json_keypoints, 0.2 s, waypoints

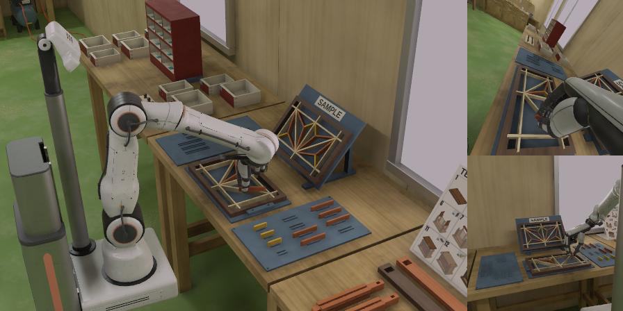R 494 108 59, -5 12 -99, 30 95 10, 0, tips 22 55 176, 33 77 178, 10 76 178, -15 61 80, -31 59 72. Base. Camera -160 -1535 1233, 30 80 -51, 93 -36 -2
{"arm": {"points": [499.5, 93.9, 178.0, 491.0, 98.9, 58.0, 497.1, 117.8, 60.0], "thumb": [21.5, 55.5, 176.3], "index": [32.7, 76.8, 177.9], "middle": [10.0, 76.5, 177.7], "ring": [-14.7, 60.5, 79.8], "little": [-31.2, 59.4, 72.4]}, "base": [0.0, 0.0, 0.000]}

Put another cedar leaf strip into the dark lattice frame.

{"arm": {"points": [499.2, 95.5, 175.7, 489.5, 100.4, 55.8, 495.5, 119.4, 57.7], "thumb": [24.5, 84.6, 164.6], "index": [29.9, 62.3, 172.1], "middle": [8.1, 62.7, 170.9], "ring": [-14.9, 60.9, 79.3], "little": [-30.6, 59.3, 72.4]}}
